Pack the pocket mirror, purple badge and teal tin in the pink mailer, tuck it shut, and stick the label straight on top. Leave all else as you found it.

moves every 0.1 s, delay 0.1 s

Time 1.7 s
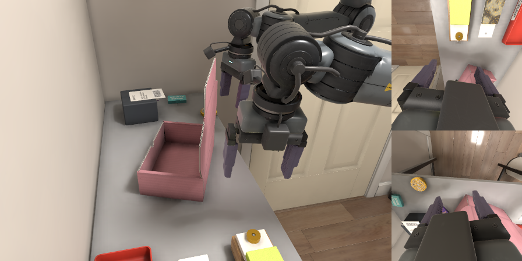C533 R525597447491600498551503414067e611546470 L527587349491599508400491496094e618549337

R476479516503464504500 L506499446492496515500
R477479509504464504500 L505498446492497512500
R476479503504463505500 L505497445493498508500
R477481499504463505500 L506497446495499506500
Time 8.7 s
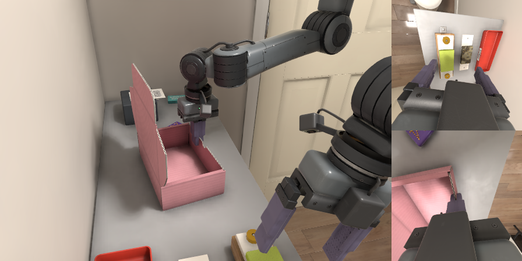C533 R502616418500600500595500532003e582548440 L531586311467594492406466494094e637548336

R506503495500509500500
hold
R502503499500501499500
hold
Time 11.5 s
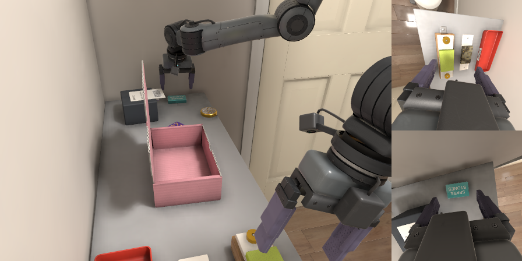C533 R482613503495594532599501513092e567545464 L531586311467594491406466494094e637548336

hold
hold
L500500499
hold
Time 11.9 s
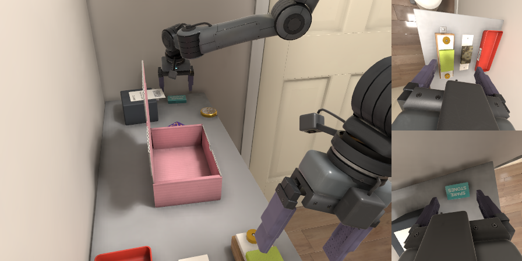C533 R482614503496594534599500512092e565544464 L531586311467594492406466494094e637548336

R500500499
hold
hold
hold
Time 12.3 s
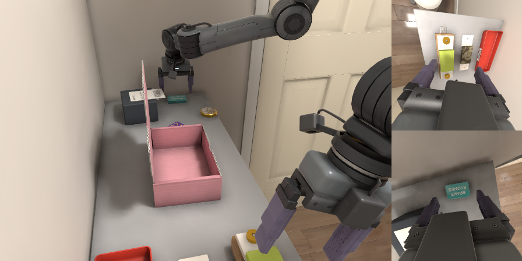C533 R482614503496594534599500512092e565544464 L531586311467594492406466494094e637548337

R499515506
R499529511500500500460
R500528509500500500460
R499519506500500501460
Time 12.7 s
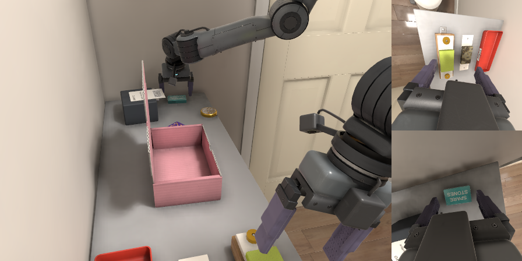C533 R482621506497594534599499512092e563543462 L531586311467594492406466494094e637548336

R499510503
hold
R500500500500500500460
R500500500500500500460
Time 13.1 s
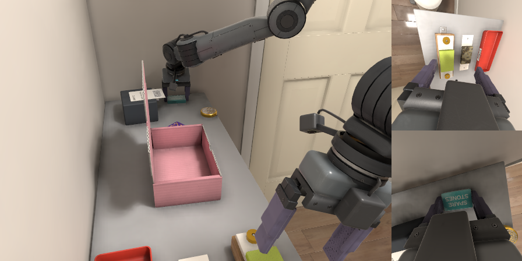C533 R481625507496594534599500512069e561542462 L531586311467594492406466494094e637548336

R500500500500500500490
R500500500500500500490
R500500500500500500490
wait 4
R500500501
R500500502
hold
hold
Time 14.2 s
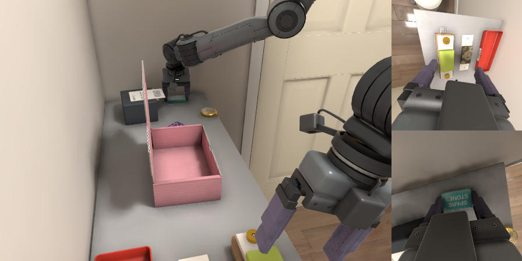C533 R481625507496594534599500512069e561542462 L531586311467594492406466494094e637548337

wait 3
R502491498500497499500
R504481494499492499500
R509474483498487500500
R516472471498484501500
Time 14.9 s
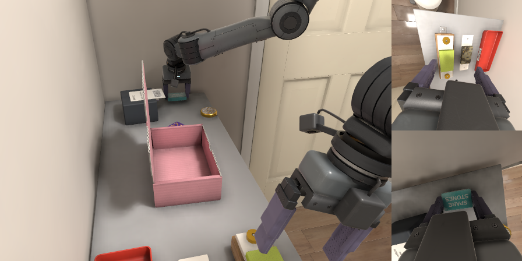C533 R483619505493594532598500520069e569545462 L531586311467594492406466494094e637548337

R520475461499482503500
R521479454499481504500
R520482448500481503500
R517484447500483503500e536501507
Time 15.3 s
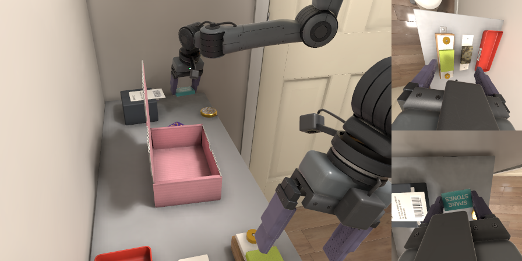C533 R491609487481594527589505546069e589549462 L532586311467594492406467494094e637548337

R513486445500483503500
R511488444501483503500
R509490442502483502500
R506491443502482501500
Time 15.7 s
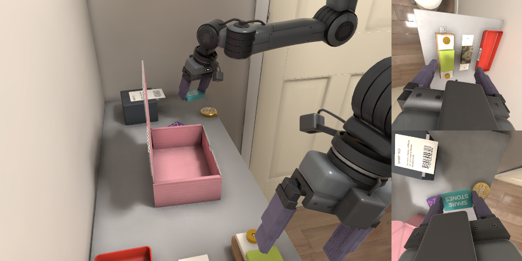C533 R497603463470593523573507567069e597548469 L531586311467594492406467494094e637548336

R502493443502482500500
R500495441502481500500
R496499441502479499500
R492503442502477498500
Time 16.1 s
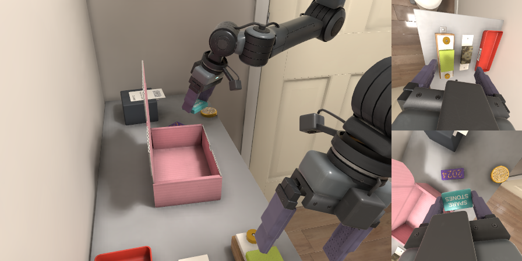C533 R498600440464592517555505584069e590547473 L531586311467594492406466494094e637548336

R484510445502475497500
R477518452502474497500
R470527463501473497500
R467535474501474497500
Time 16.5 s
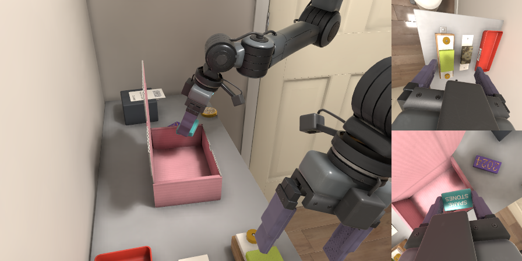C533 R490606414464593506515499599069e583549455 L531586311467594491406466494094e637548336

R471535485500478498500
R477530493499484499511
R486525498499491500500
R492519499498496501500
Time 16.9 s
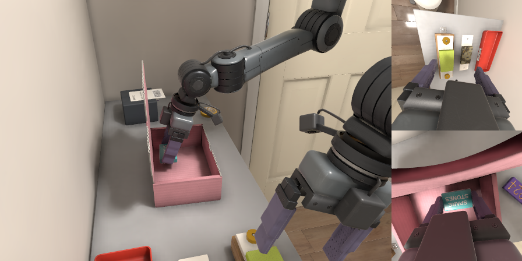C533 R479619408467594497487499599069e578548446 L531586311467594491406466494094e637548336

R497510500
R499503501
hold
hold
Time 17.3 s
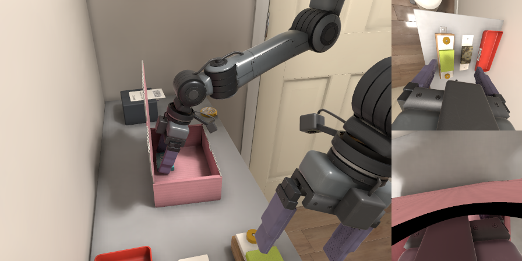C533 R477624408466594494484500599080e576547444 L531586311467594492406466494094e637548336

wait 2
R511481498502496500500
R523461498503491501480
R525458507504488502500
R519463521504487503500
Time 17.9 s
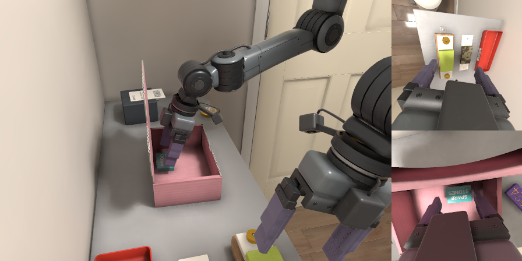C533 R482615407466594494477498597080e581548449 L531586311467594492406466494094e637548337

R505471535503486502500
R493481546502486500500
R487490551501485499500
R489498552500484498500
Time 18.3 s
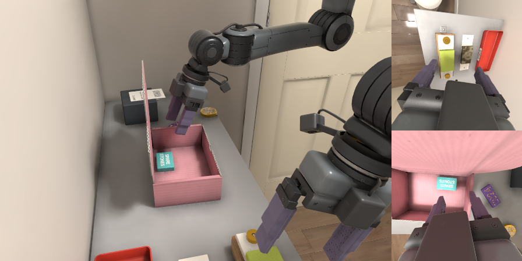C533 R485602422464593491458493590060e590549455 L532586311467594492406467494094e637548337

R494506552498483497500
R498514550498482496500
R502525542498482497500
R502531533497482498500
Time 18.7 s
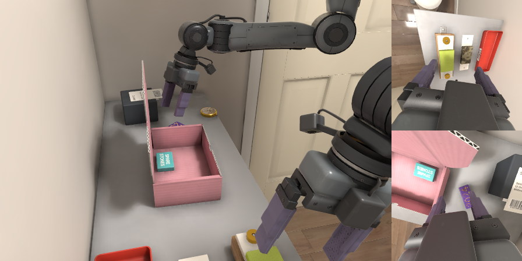C533 R482606446473594479433497574060e582548443 L531586311467594492406466494094e637548337

R502521519498489498500
hold
hold
hold
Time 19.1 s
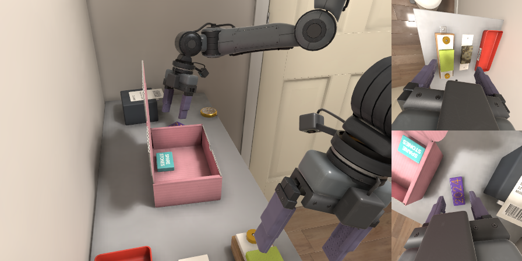C533 R482613453478594473423500564060e577547445 L531586311467594492406466494094e637548337

R496515497
R492529493500502500460
R494528494500502500460
R496520496500501501460
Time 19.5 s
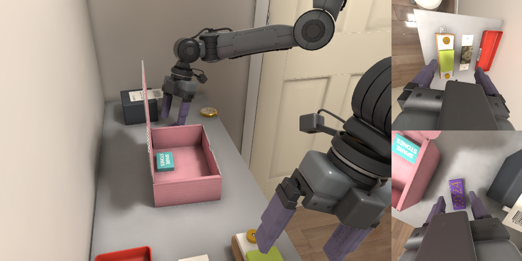C533 R480621451478594474424501565060e576547450 L531586311467594492406466494094e637548336

R498510498500501501460
R499503499500501500460
R500501499500500500490
R501501500500500500490
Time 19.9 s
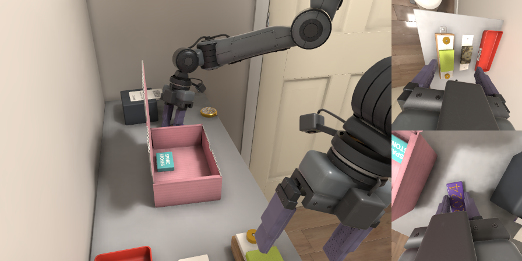C533 R480625450477594474425500566037e575547451 L531586311467594492406466494094e637548336

R501501500500500500490
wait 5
R501491499
R501481497501500500500
R502469493502500500500
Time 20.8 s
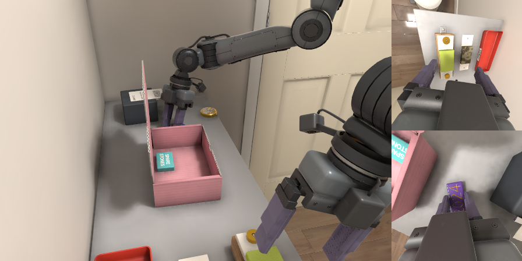C533 R480623450477594474425500566037e576548450 L531586311467594492406466494094e637548337

R505461488503501501500
R508459478505502501500
R511462467506503501500
R511472457504502501500
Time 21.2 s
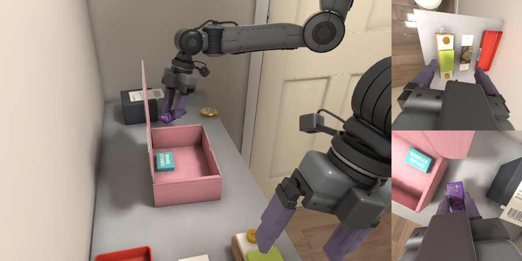C533 R482608445476595480426495567037e582548445 L531586311467594492406466494094e637548337

R511485450502500500500
R509499446500497500500
R508509445498496499500
R507518447496496499500
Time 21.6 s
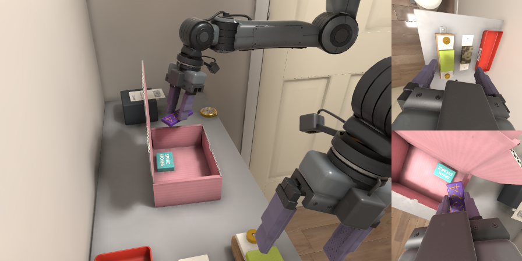C533 R487601420475595483426492566037e588549447 L531586311467594492406467494094e637548336

R506523448496495499500
R506527450496495499500
R505529454496495499500
R504529464496496500500
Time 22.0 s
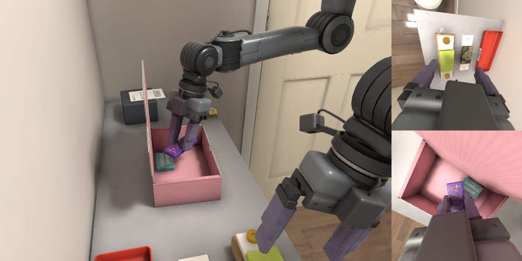C533 R490610400478595477422497562037e585549446 L531586311467594491406466494094e637548336

R503527474497498500511
R502522485498498500500
R500516492
R500509498
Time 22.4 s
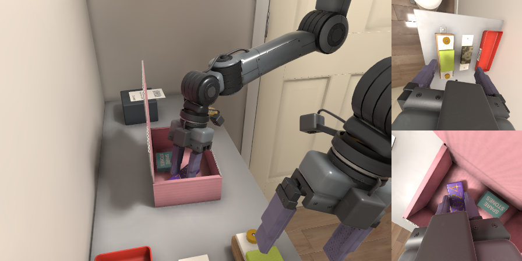C533 R491623388480594472419500558047e579548443 L531586311467594491406466494094e637548336

hold
hold
R500500500
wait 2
R500478511505495501500e506502504
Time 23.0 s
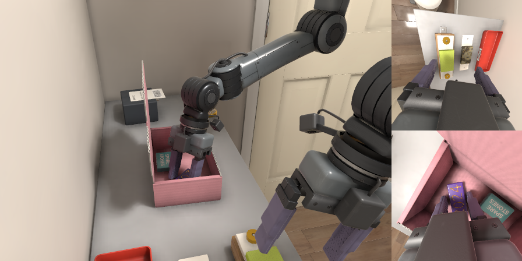C533 R491624387480594472419500558048e579548443 L531586311467594492406466494094e637548337

R500456523509489502500
R500456537512485502500
R500465548515484501532
R503476556516482500500
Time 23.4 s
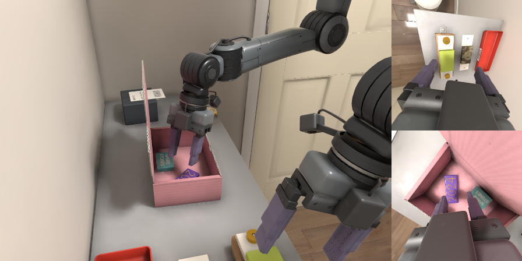C533 R491610397481596480411492546048e582548447 L531586311467594492406466494094e637548337

R506484560516480499500
R512492561516479498500
R517498560516478498500
R521502559515477498500
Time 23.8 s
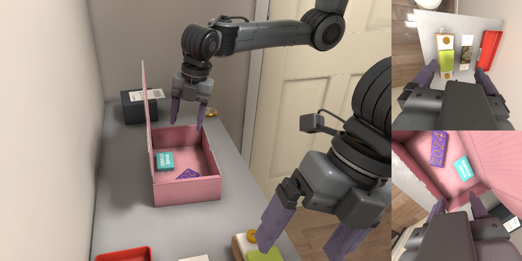C533 R494602422484599498402485515066e584549456 L531586311467594492406466494094e637548337

R524504558514476498500
R524506556512476499500
R523506555511477499500
R522506556510477499500
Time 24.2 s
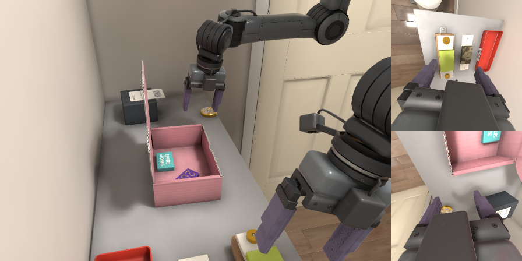C533 R505604450483597515405488472080e596546476 L531586311467594492406466494094e636548337

R520509555510477499500
R513517550510477499500
R507524544510479498500
R504518528507487498500
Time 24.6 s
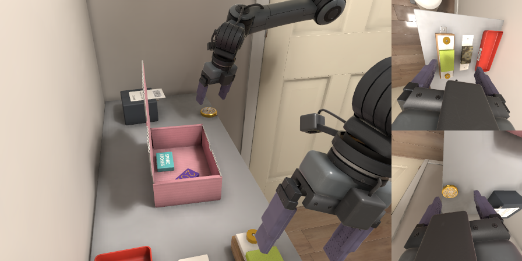C533 R512609471478595522419495442080e597537498 L532586311467594492406467494094e636548337

R502507509
hold
hold
R496515504
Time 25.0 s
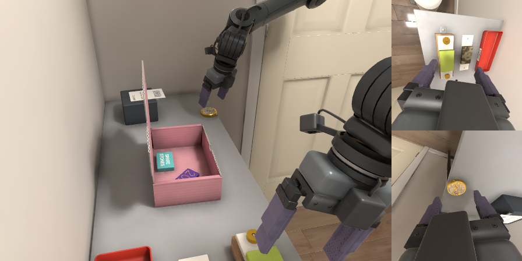C533 R513613478477594525426500433080e593530508 L531586311467594491406466494094e637548336

R493530507500500500460
R493528508500500500460
R496518505500500500460
R499509503
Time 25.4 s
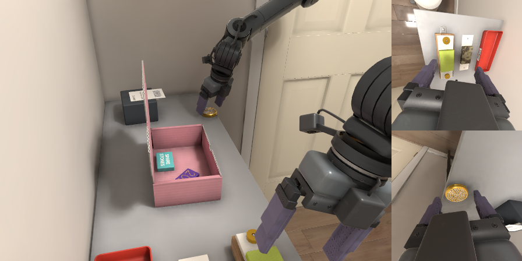C533 R511623480477594525426500433080e588529509 L531586311467594492406466494094e637548336

hold
R500500500500500501460
R500500499500500500490
R500500500500500500490
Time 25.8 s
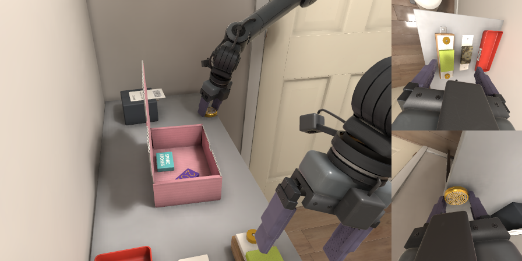C533 R511625481477594526426500433056e587529509 L531586311467594492406466494094e637548336

R499500500500500500490
R500500500
hold
hold
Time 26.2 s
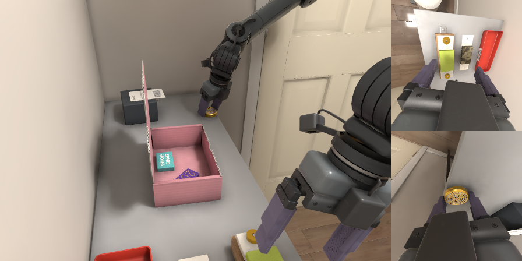C533 R510625481477594526426500433056e587529509 L531586311467594492406466494094e637548336

hold
R498491497500499501500
R496480491501497501500e504501499
R490472479503490500500
R486469466504483500500
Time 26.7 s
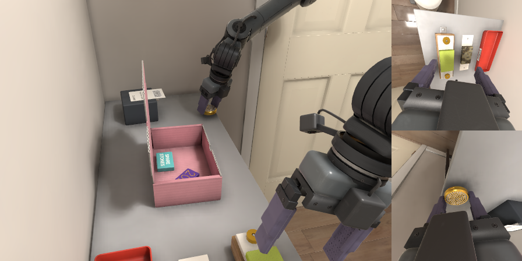C533 R510621479476594526427500431056e588529509 L531586311467594492406466494094e637548337

R482469457505478500500
R481472450504475500500
R483478445502475501500
R486483442501476501500
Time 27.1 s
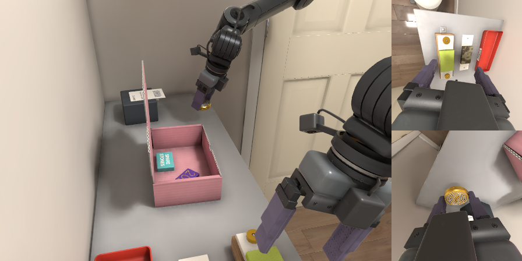C533 R501606458466592521457505410056e578531504 L531586311467594492406466494094e637548336

R489488440501477500500
R490492438500478500500
R492498438499480499500
R494505440497482498500e478507471
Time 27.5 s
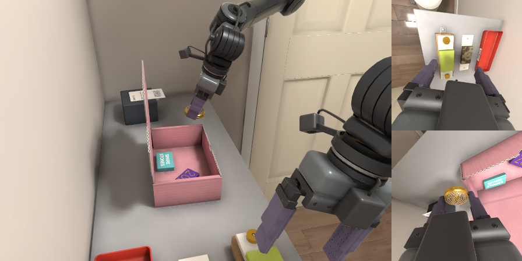C533 R497602434461591511487506401056e569533496 L531586311467594491406466494094e637548336

R494518447495484497500e479503476
R493532461494486497500e480499483
R493538485496491497500
R496538505499496498512
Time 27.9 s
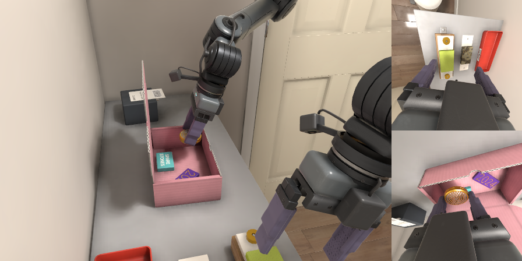C533 R494612411464593495513500401056e557535484 L531586311467594491406466494094e637548336

R498532509500498499500
R499523506
R500511502
hold
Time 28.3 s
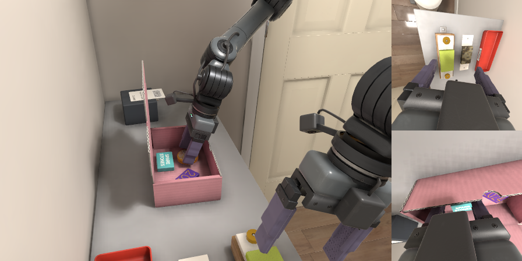C533 R492623413466594494516500401068e556535483 L531586311467594492406466494094e637548336

hold
hold
hold
hold
R502474491492505502500 L481493508495513501460
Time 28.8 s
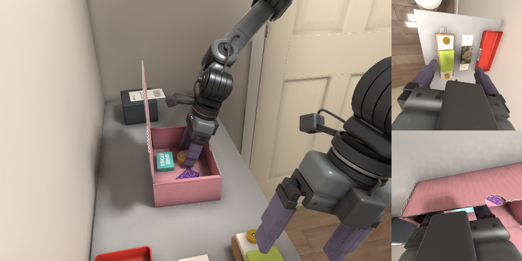C533 R493624413466594494516500401068e556535483 L531586311467594492406466494094e637548337

R503449485482511504500 L463486515489527502460
R497447502476516504500 L456486515486533503460
R491457525473520501500 L458490514485534503500
R487470546476521494500 L458493516485533503500
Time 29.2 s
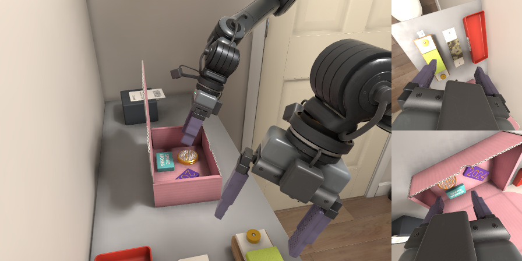C533 R493605413459588476498473404068e563533493 L516581316461591490413466536094e628549328

R485481553481519488500 L460493514485531503460
R489490534489511491500 L475495508491519502460e482498483
R497497512 L493498502497506501472e492498487
R501501500 Le497499491
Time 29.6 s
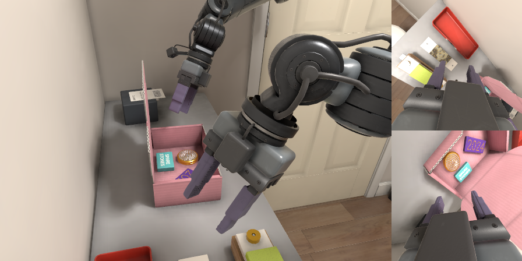C533 R487598430462585465474453416068e568526507 L503579322454588490433474570050e616548319

L501500500e497499492
Le495498491
Le493497490
Le493497489
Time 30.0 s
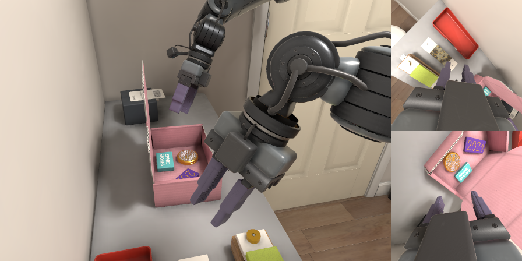C533 R488598430462586465474453416068e568526507 L503579321454588489433473569030e615547314

Le492496488
Le490495486
Le490494485
Le489493484
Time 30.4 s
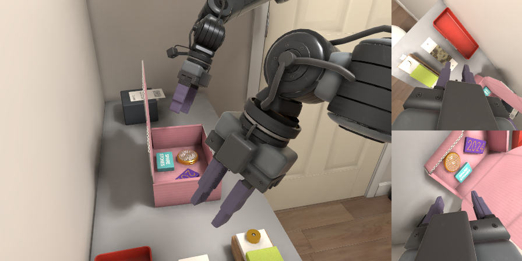C533 R488598430462586465474453416068e568526507 L503579321454588489433473569030e611545308

Le488492481
Le487490479
Le487488477
Le486485475
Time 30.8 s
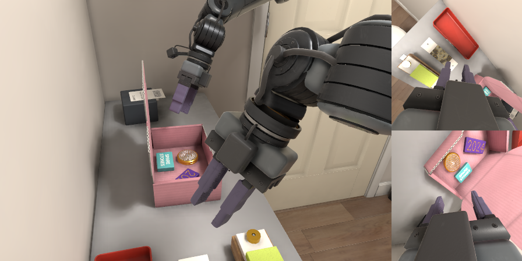C533 R488598430462586465474453416068e568526507 L503579321454588489433473569030e605540296

Le486483474
Le485481474
Le485479474
Le485478476
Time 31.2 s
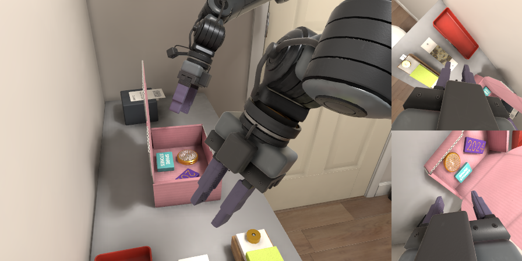C533 R488598430462586465474453416068e568526507 L503579321454588489433473569030e598531285

Le484477477
Le484475478
Le484474481
Le484474482
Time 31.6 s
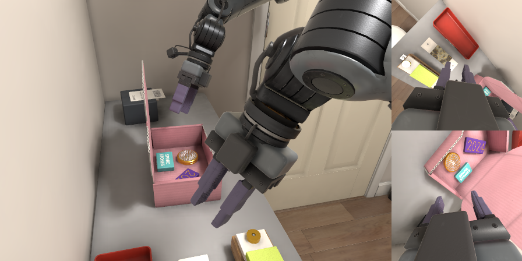C533 R488598430462586465474453416068e568526507 L503579321454588490433473569030e593523277

Le485475485
Le485475487
Le484474489
R500500502499501499462 L499500501500502500500e484475491
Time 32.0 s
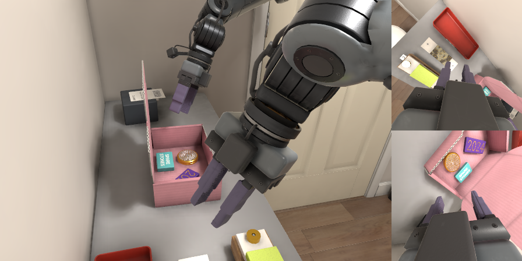C533 R488598430462586465474453416068e568526507 L503579321454588490433473569030e586512271

R493494519494509491500 L486496506494512500500e478481500
R483486540488518480500 L469492514487524500500e471488511
R474478546486523474500 L458489522484531499500e465489518
R474476536486524471500 L459488523484533498500e464487521
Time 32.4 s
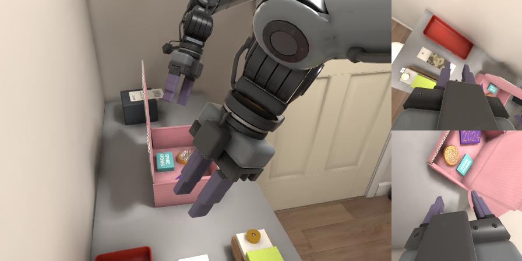C533 R481593443475588459444452432059e563522508 L492576327451587491458486590030e572502273

R475474521487525469500e452482486 L463486522484534496500
R474471512489525468500e443469486 L465486524485533494500
R473476501491523469500e442466479 L470487525488532493500
R476485489492521471500e444469467 L476489523490530492500
